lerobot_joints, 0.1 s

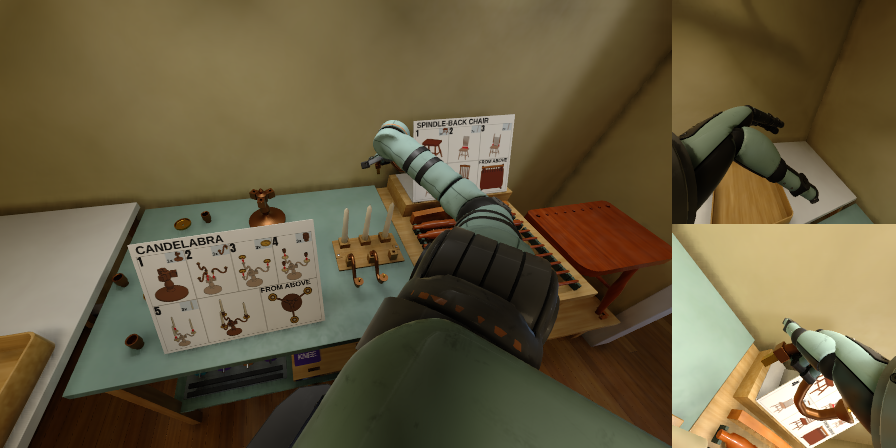R joints -4 63 21 81 52 -84 51, 328 -736 249, -19 -24 -95, 67 -74 5, 0, tips 50 82 67, 19 38 47, 5 38 45. L joints -5 136 25 130 -143 47 -26, 468 223 617, 68 -58 -44, -69 -71 -13, 81, tips 13 10 103, 18 -89 104, 3 -89 105. Torso joints 357. Base. Head -54 45. Camera 55 -66 729, 39 -57 -72, -81 -59 2
{"right_j1.pos": -4.5, "right_j2.pos": 63.0, "right_j3.pos": 21.0, "right_j4.pos": 81.1, "right_j5.pos": 51.5, "right_j6.pos": -83.8, "right_j7.pos": 51.3, "right_grip.pos": 0, "right_thumb_x.pos": 50.2, "right_thumb_y.pos": 81.9, "right_thumb_z.pos": 66.5, "right_index_x.pos": 19.2, "right_index_y.pos": 38.4, "right_index_z.pos": 46.7, "right_middle_x.pos": 4.6, "right_middle_y.pos": 37.8, "right_middle_z.pos": 45.0, "left_j1.pos": -4.6, "left_j2.pos": 135.8, "left_j3.pos": 25.4, "left_j4.pos": 129.7, "left_j5.pos": -143.3, "left_j6.pos": 46.7, "left_j7.pos": -25.9, "left_grip.pos": 100, "left_thumb_x.pos": 12.7, "left_thumb_y.pos": 10.3, "left_thumb_z.pos": 103.3, "left_index_x.pos": 17.8, "left_index_y.pos": -89.0, "left_index_z.pos": 104.3, "left_middle_x.pos": 3.4, "left_middle_y.pos": -89.5, "left_middle_z.pos": 105.3, "t1.pos": 357.1, "forward.pos": 0.0, "left.pos": 0.0, "turn_left.pos": 0.0, "pan.pos": -54.0, "tilt.pos": 45.0}

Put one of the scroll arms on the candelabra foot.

{"right_j1.pos": -4.8, "right_j2.pos": 63.0, "right_j3.pos": 21.2, "right_j4.pos": 80.7, "right_j5.pos": 51.7, "right_j6.pos": -83.1, "right_j7.pos": 50.7, "right_grip.pos": 0, "right_thumb_x.pos": 49.8, "right_thumb_y.pos": 82.3, "right_thumb_z.pos": 66.2, "right_index_x.pos": 19.4, "right_index_y.pos": 41.2, "right_index_z.pos": 45.9, "right_middle_x.pos": 4.6, "right_middle_y.pos": 39.9, "right_middle_z.pos": 43.5, "left_j1.pos": -4.1, "left_j2.pos": 136.2, "left_j3.pos": 25.7, "left_j4.pos": 130.2, "left_j5.pos": -143.0, "left_j6.pos": 47.3, "left_j7.pos": -25.9, "left_grip.pos": 100, "left_thumb_x.pos": 12.7, "left_thumb_y.pos": 10.2, "left_thumb_z.pos": 103.3, "left_index_x.pos": 17.8, "left_index_y.pos": -89.0, "left_index_z.pos": 104.3, "left_middle_x.pos": 3.4, "left_middle_y.pos": -89.4, "left_middle_z.pos": 105.3, "t1.pos": 357.2, "forward.pos": -7.2, "left.pos": -10.5, "turn_left.pos": 2.8, "pan.pos": -53.9, "tilt.pos": 45.0}
